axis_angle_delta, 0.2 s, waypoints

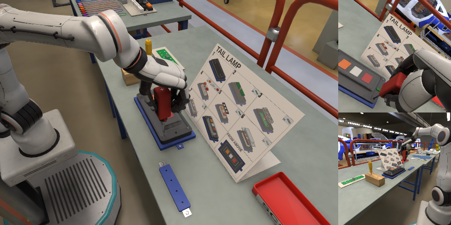R 471 -399 1065, 0 2 -100, 99 -16 -1, 35, tips 22 37 176, 30 93 178, 6 94 178, -18 86 173, -39 89 155. Base. Camera 206 -824 1533, 39 58 -72, 83 -56 0

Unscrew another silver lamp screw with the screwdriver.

position: 0.0 0.0 0.0; rotation: 0.80 0.51 0.32 0.5; gripper: 2.0; thumb: 0.4 3.7 -1.2; index: -0.1 -2.4 -0.8; middle: 0.0 -1.3 -0.4; ring: 0.0 0.0 0.0
